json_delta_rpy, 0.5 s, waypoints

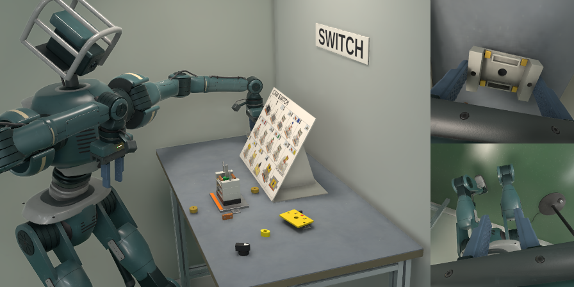R 276 -120 1023, -17 -1 -99, 0 -100 1, 33. L 174 765 841, 0 0 -100, -73 69 0, 88. Base. Camera 1269 -998 1586, -56 75 -35, 82 57 -7

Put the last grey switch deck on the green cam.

{"right": {"position": {"x": -0.1, "y": -0.2, "z": 0.0}}, "left": {"position": {"x": -41.7, "y": -112.6, "z": 119.0}, "rotation": {"roll": 0.0, "pitch": -0.3, "yaw": 0.9}, "grip": 0.71}, "base": {"forward": 0.1, "left": -0.1, "turn_left": 0.0}}
